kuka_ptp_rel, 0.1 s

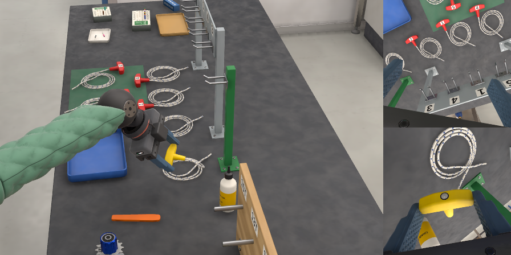R joints 91 3 -93 84 -109 55 -104, 817 354 96, 36 48 -80, -28 87 40, 64. L joints 2 117 16 96 120 -102 13, 588 649 459, 0 0 -100, 0 100 0, 110. Torso joints 589. Camera 1405 -657 968, -39 73 -56, 89 46 -1

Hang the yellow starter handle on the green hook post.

R: PTP_REL {A1 -0.43, A2 -0.05, A3 1.39, A4 0.41, A5 -2.04, A6 0.57, A7 9.28}
R: GRIP(53.8)
